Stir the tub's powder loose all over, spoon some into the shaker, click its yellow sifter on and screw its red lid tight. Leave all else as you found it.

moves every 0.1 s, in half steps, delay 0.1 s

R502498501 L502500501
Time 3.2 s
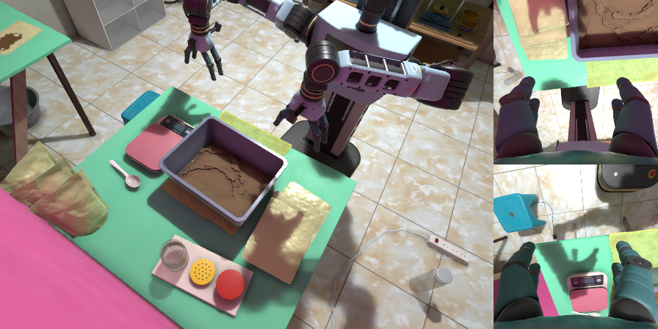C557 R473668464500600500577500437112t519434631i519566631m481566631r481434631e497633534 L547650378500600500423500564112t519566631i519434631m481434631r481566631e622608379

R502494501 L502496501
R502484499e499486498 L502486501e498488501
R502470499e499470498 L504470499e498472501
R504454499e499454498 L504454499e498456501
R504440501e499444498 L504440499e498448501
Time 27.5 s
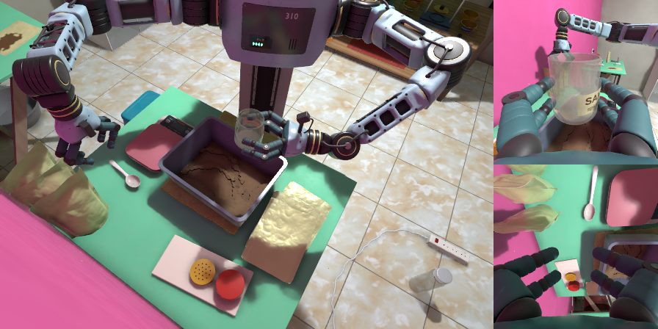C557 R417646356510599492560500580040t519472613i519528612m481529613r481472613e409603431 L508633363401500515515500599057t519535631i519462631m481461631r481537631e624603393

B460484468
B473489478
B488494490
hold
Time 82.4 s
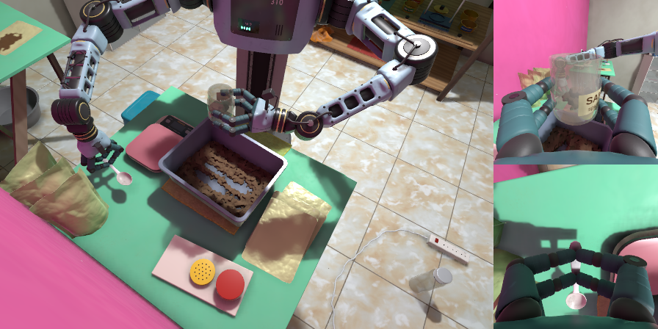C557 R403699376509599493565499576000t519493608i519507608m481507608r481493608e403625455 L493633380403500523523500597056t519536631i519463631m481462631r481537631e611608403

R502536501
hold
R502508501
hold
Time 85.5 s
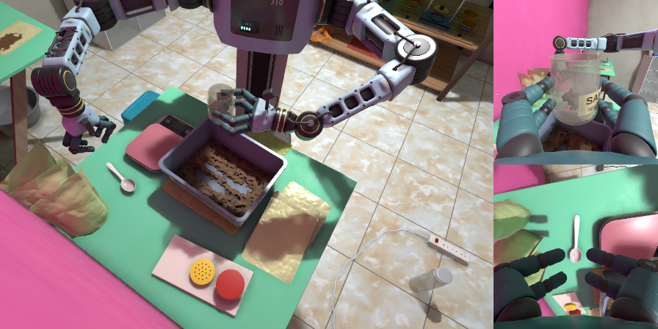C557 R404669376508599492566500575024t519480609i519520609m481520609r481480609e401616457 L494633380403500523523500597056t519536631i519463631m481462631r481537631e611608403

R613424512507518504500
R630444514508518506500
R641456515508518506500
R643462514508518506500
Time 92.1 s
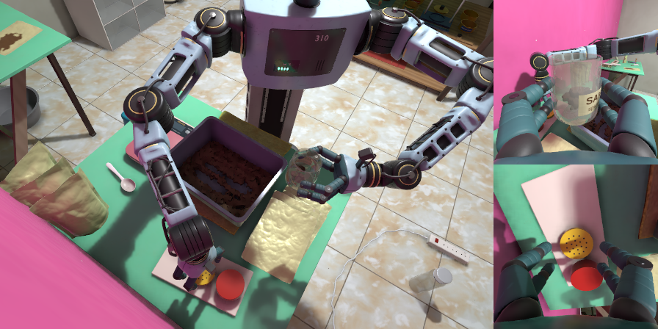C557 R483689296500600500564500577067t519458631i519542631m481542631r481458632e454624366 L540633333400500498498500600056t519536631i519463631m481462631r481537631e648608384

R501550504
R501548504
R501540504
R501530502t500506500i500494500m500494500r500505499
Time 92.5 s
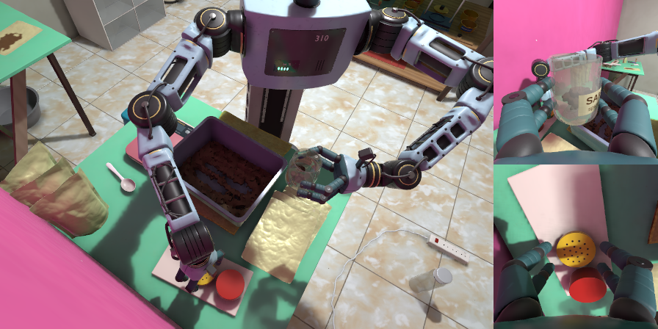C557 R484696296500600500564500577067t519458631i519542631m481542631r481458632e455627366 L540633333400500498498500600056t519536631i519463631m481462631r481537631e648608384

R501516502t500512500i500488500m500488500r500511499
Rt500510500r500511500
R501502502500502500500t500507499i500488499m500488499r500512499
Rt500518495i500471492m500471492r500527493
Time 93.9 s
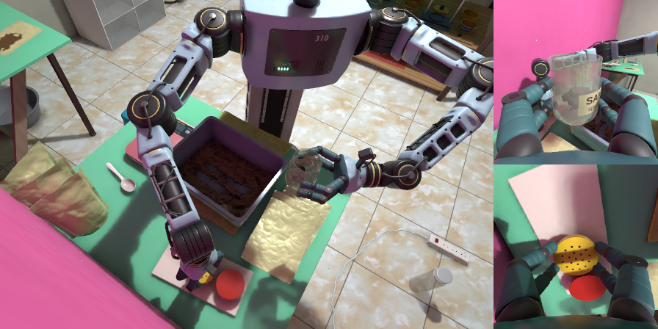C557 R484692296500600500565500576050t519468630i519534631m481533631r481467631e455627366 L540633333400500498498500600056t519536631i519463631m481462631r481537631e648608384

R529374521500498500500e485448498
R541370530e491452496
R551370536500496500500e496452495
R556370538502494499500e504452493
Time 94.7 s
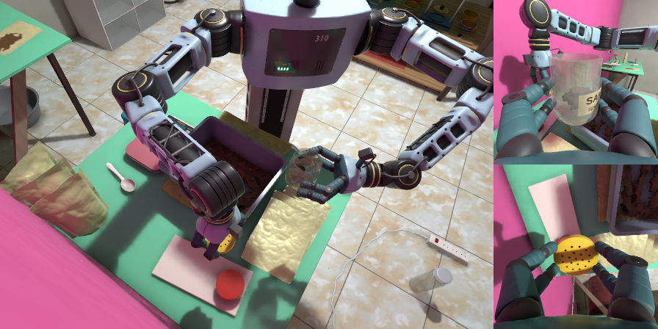C557 R497652305500600499562501579050t519468630i519534631m481533631r481467631e451612366 L540633333400500498498500600056t519536631i519463631m481462631r481537631e648608384

R559370540502494499500e530422490
R559370540502494499500e534406495
R559370542502494499500e536396503
R562372545502494499500e543392507
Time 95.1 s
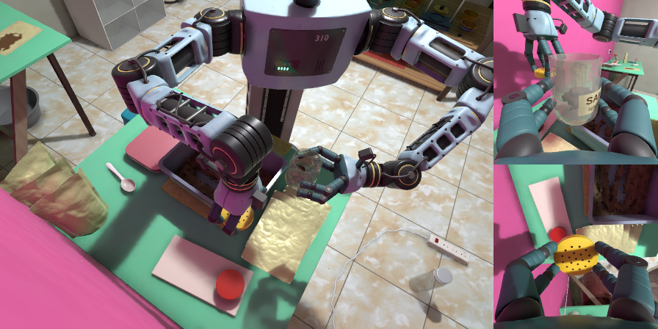C557 R506632311500600499559500581050t519468630i519534631m481533631r481467631e455601364 L540633333400500498498500600056t519536631i519463631m481462631r481537631e648608384

R572386551500494500500e548400509 Lt500471493m500547481
R585408560500494500500e553412510
R600436568e554432508
R608462574502496499500e556454501
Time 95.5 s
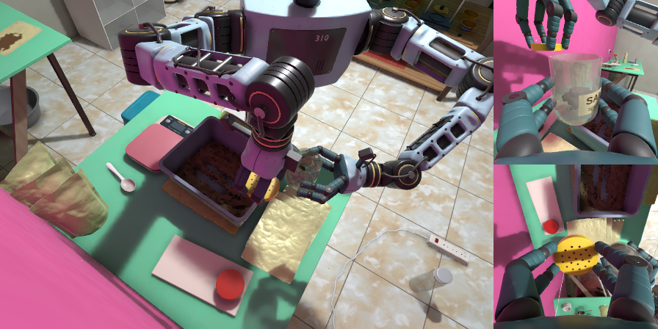C557 R518615318500600499557501583050t519468630i519534631m481533631r481467631e462585366 L540633334400500498498500600056t519536631i519463631m481462631r481537631e648608384

R605486573e553474496
R595504567e547488491
R575514554e537496492
R554518539
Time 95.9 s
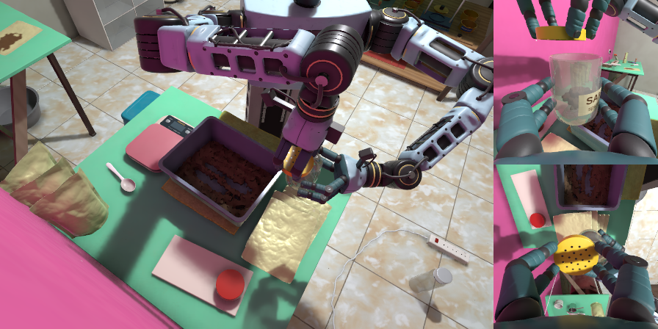C557 R534612329499600500556501583050t519468630i519534631m481533631r481467631e470579366 L540633333400499498498500600056t519536631i519463631m481462631r481537631e648608384

R534514526
hold
Rt499519496i501468490m501468490r501530491
Ri501468490m501468490r501530491
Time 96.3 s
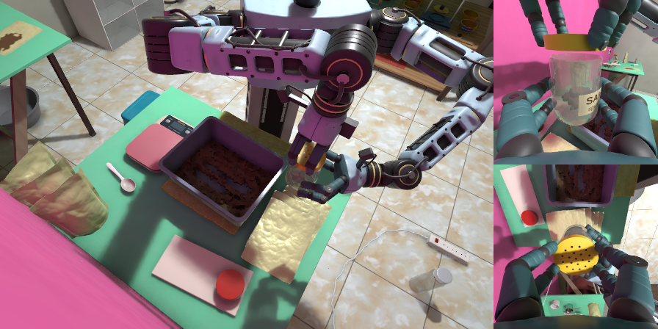C557 R540614333500600500555500583050t519468630i519534631m481533631r481467631e473579365 L540633333400500498498500600056t519536631i519463631m481462631r481537631e648608384

Ri501468490m501468490r501530491
Ri501467490m501468490r501530491
R499500502t499520495i501467489m501468489r501530490
R499504502i501467489m501468489r501530490
R499508502i501467489m501468489r501530490
R499512502i501467489m501468489r501531490
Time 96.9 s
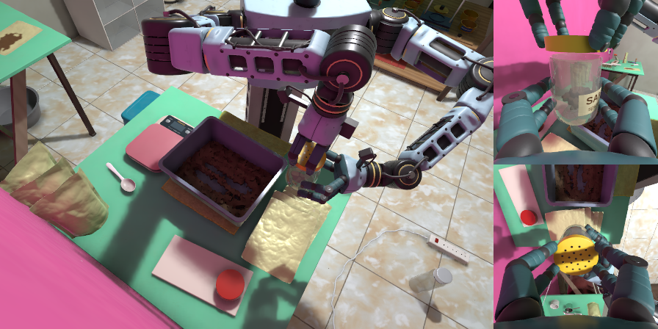C557 R540615333500600500555500583050t519467630i519534631m481533631r481467631e473579365 L540633333400500498498500600056t519536631i519463631m481462631r481537631e648608384

R499516502i501467489m501468489r501531490
R499516502i501467489m501468489r501531490
R499514502i501467489m501468489r501531490
Ri501467489m501468489r501531490
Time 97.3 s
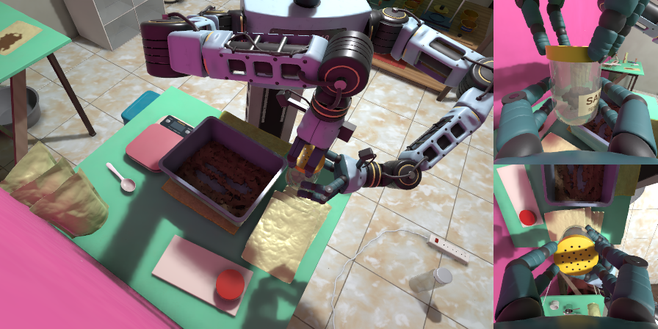C557 R540617333500600500555500583050t519467630i519534631m481533631r481467631e472580365 L540634333400500498498500600056t519536631i519463631m481462631r481537631e648608384

Ri501467489m501468489r501531490
Ri501467489m502467489r502531490
Ri502467489m502467490r502531490
Ri502467489m502467490r502531490
Ri502467489m502467490r502531490
R501504502i502467489m502467489r502531490
R504504501i502467489m502467489r502531490
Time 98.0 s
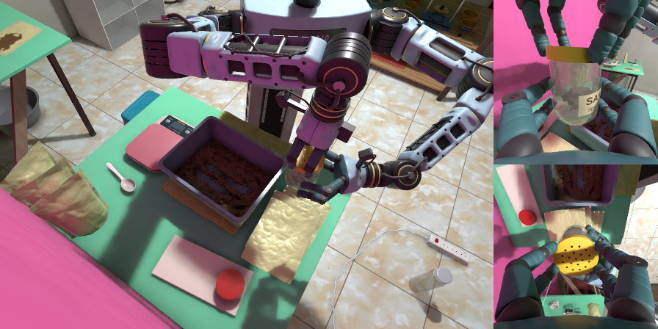C557 R540617333501600500555500583050t519467630i519534631m481533631r481467631e472580365 L540634333400499498498500600056t518536631i519463631m481462631r481537631e648608384

R506504498i502467489m502467490r502531490
R506504498i502467489m502467490r502531490
R504504499i502466489m502467490r502531490
Ri502467489m502467489r502531490
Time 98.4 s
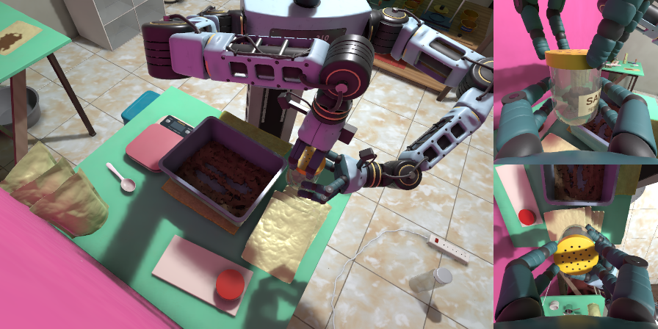C557 R541618333500600500555500583050t519467630i519534631m481533631r481467631e473580365 L541633333400499498498500600056t519536631i519463631m481462631r481537631e648608384

R499500502i502467489m502467489r502531490
R495500505i502466489m502467489r502531490
Ri502466489m502467489r502531490
Ri502466489m502467489r502531490
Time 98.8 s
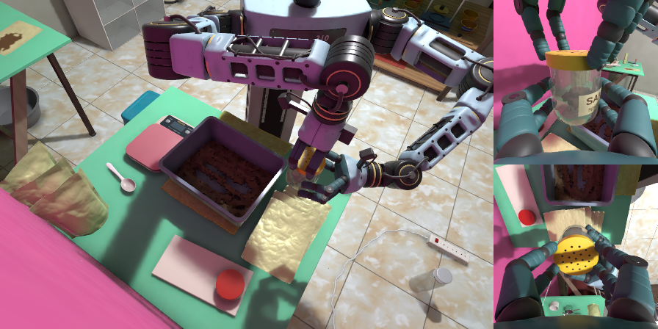C557 R540618333500600500555500583050t519467630i519534631m481533631r481467631e473581364 L540633333400499498498500600056t519536631i519463631m481462631r481537631e648608384

R497498503i502467489m502467489r502531490
Ri502467489m502467490r502531490
Ri502467489m502467490r502531490
Ri502467489m502467489r502531490
R499500502i502467489m502467489r502531490
R499504502i502467489m502467490r502531490
R499508502i502467489m502467490r502531490
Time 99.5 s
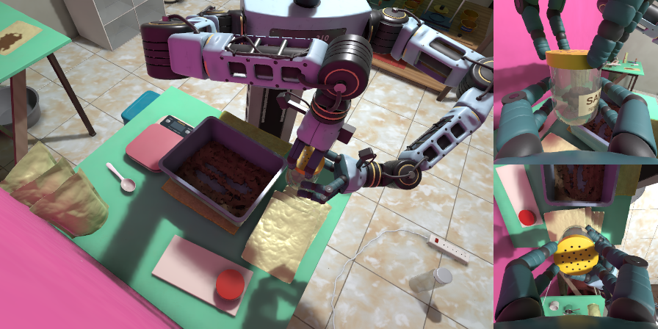C557 R540618333500600500555500583050t519467630i519534631m481533631r481467631e472581365 L540633333400500498498500600056t519536631i519463631m481462631r481537631e648608384

R499514502i502467489m502467490r502531490
R501518502i502467489m502467490r502531490
R501520502i502467489m502467490r502531490
R501520502i502467489m502467490r502531490
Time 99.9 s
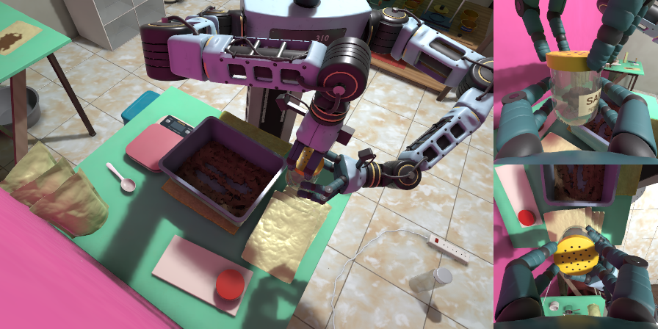C557 R540619333500600500555500583050t519467630i519534631m481533631r481467631e472581364 L540634333400500498498500600056t518536631i519463631m481462631r481537631e648608384

R499518502i502467489m502467490r502531490
Ri502467489m502467490r502531490
R499508504i502467489m502467490r502531490 Lt500470491i500546482m500547482
R499502504
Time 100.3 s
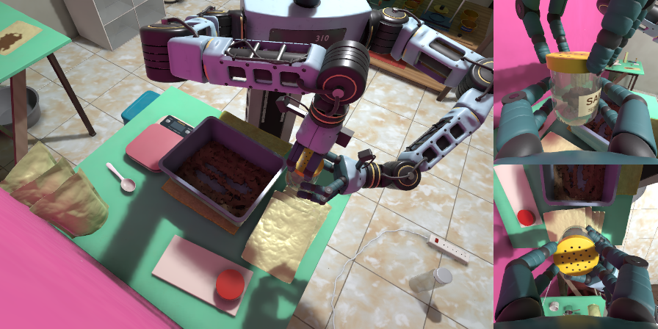C557 R540620333500600500555500583050t519468630i519534631m481533631r481467631e472582364 L540634333400500498498500600056t518536631i519463631m481462631r481537631e648608384

R499496504
R499490502
R499486502
R501486502
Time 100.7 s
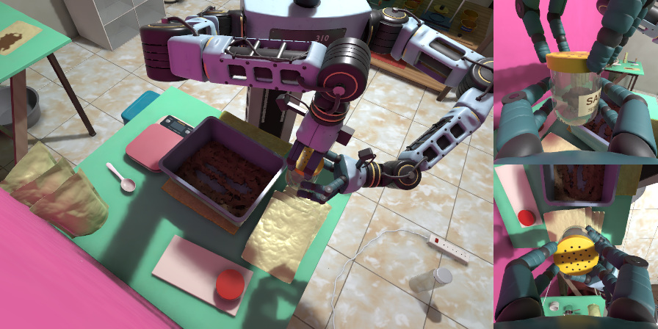C557 R540619333500600500556500583050t519467630i519534631m481533631r481467631e472581364 L540634334400500498498500600056t518536631i519463631m481462631r481537631e648608384

hold
hold
R499494502
R499494502
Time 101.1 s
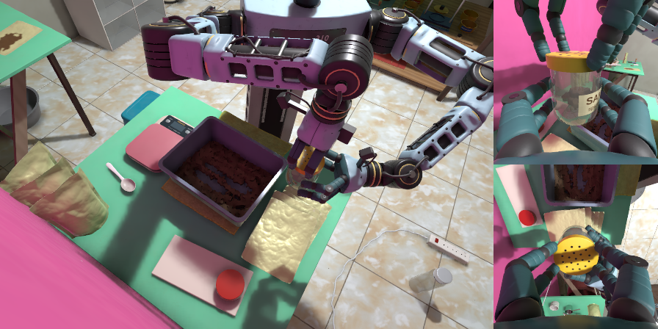C557 R540618333500600500555500583050t519467630i519534631m481533631r481467631e473581364 L540633333400499498498500600056t518536631i519463631m481462631r481537631e648608384

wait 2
Rt500511498i500482497m500483497r500517497
R499494502500498500500t500501500i500499500m500500499r500499500
R499482502t500498500i500502500m500502500r500498500e505488505
R495468504t500496500i500504500m500504500r500496500
R468458503t500490500i500509500m500509500r500490500
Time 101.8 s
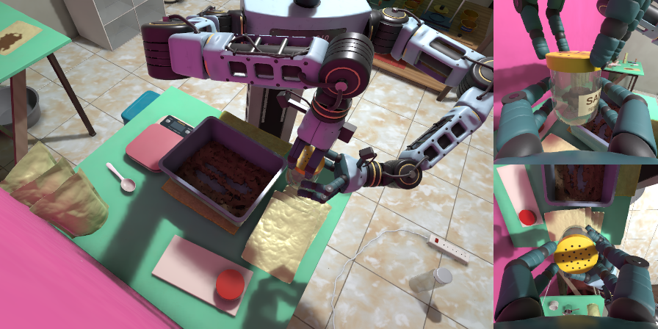C557 R540616333500600500555500584054t519466630i519536631m481536631r481465631e473581364 L540633333400499498498500600056t518536631i519463631m481462631r481537631e648608384

R434460502t500490500i500509500m500509500
R398472499
R378490494t499497500e412512526
R380520477500502500500t499499501
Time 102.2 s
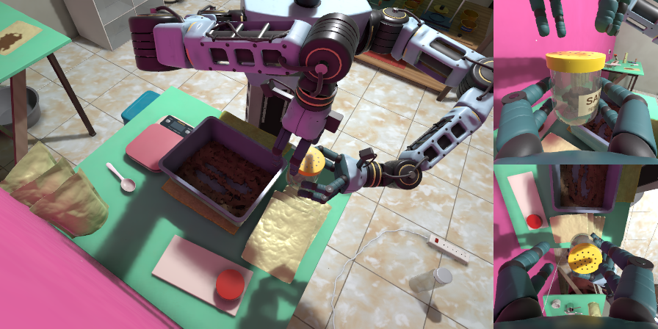C557 R530611333500600500555500584072t519456630i519544631m481544631r481456631e467579367 L540633334400499498498500600056t518536631i519463631m481462631r481537631e648608384

R395550458501504502500
R425576440501506502500
R451594426501506502500
R469602419499506502500
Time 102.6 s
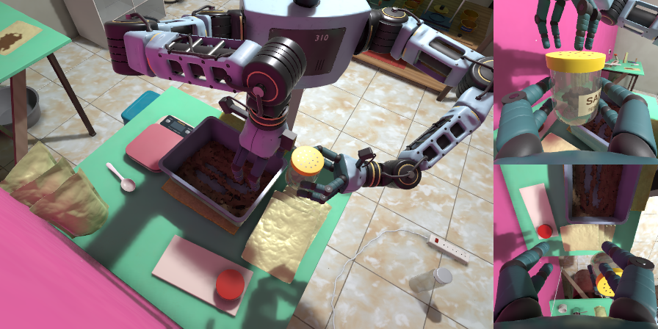C557 R514618326500600500556499583074t518455631i519545631m481545631r481455631e455584370 L540633334400500498498500600056t518536631i519463631m481462631r481537631e648608384

R475606416498506501500e513540478
R478606415498506501500
R478606415498506501500
R478606415498506501500
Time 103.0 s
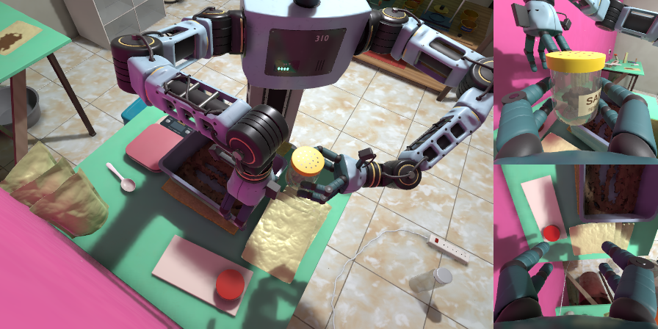C557 R510635312500600501559499581074t518455631i519545631m481545631r481455631e456591366 L540633333400500498498500600056t518536631i519463631m481462631r481537631e648608384

R478608415496506501500
R479610417496506501500
R481612422496506501500
R482618434496506501500e551552475
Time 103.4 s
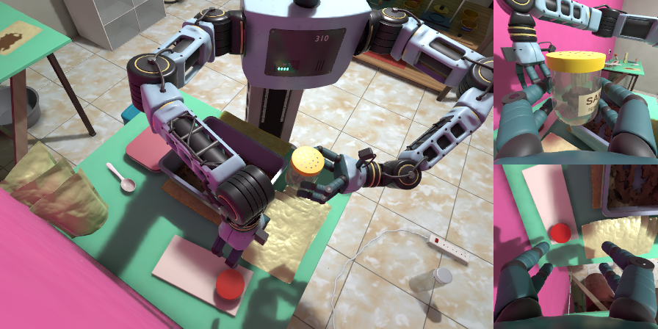C557 R507652299500600502561499579074t518455631i519545631m481545631r481455631e462598362 L540633333400500498498500600056t518536631i519463631m481462631r481537631e648608384

R482624449
R483630461496504501500
R484628473
R488610480
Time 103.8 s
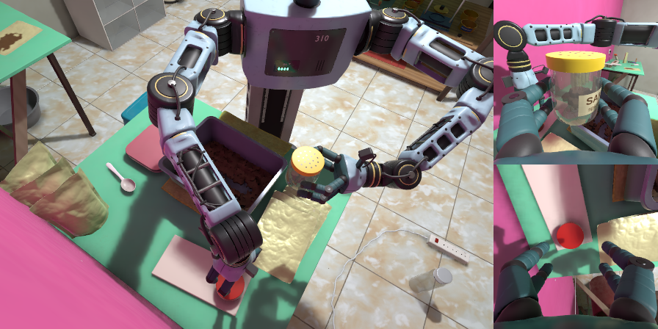C557 R504671290500600501563499577074t518455631i519545631m481545631r481455631e469607358 L540633333400500498498500600056t518536631i519463631m481462631r481537631e648608384

R492584488
R496550495
hold
hold
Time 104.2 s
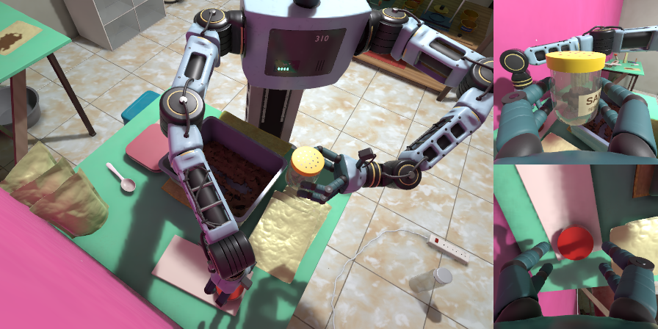C557 R502685288500600501564500577074t518455631i519545631m481545631r481455631e474615358 L540633333400500498498500600056t518536631i519463631m481462631r481537631e648608384

hold
hold
R499508502
R499518502
R499534502
